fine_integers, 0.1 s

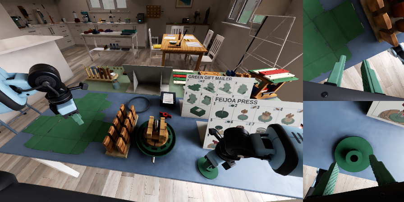R 368 -246 62, 1 0 -100, 48 -88 0, 60. L 423 366 220, 1 0 -100, -67 -74 0, 31. Base. Camera 184 10 585, 73 9 -67, 12 -99 0
36826,-24565,6231,30434,7698,121,6013,42300,36614,22049,29269,-11360,114,3103,0,0,0

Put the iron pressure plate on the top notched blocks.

36640,-24688,5331,30434,7684,123,6014,42309,36624,22027,29266,-11361,109,3103,0,1,1
